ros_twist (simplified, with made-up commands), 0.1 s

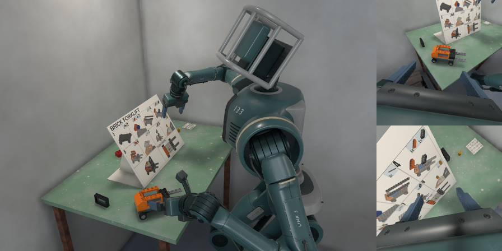R 386 -398 217, 23 -34 -91, -82 -57 0, 82. L 336 206 172, 51 -70 -49, -85 -48 -20, 110. Base. Camera 225 983 802, 6 -90 -43, -100 -5 -3

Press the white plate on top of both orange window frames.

right_twist: {linear: {x: -0.040, y: -0.206, z: -0.005}, angular: {x: 0.00, y: 0.00, z: -0.78}}
right_gripper: {position: 0.082}
left_twist: {linear: {x: 0.000, y: 0.000, z: 0.000}, angular: {x: 0.00, y: 0.00, z: 0.00}}
left_gripper: {position: 0.110}
cmd_vel: {linear: {x: 0.000, y: 0.000}, angular: {z: 0.00}}
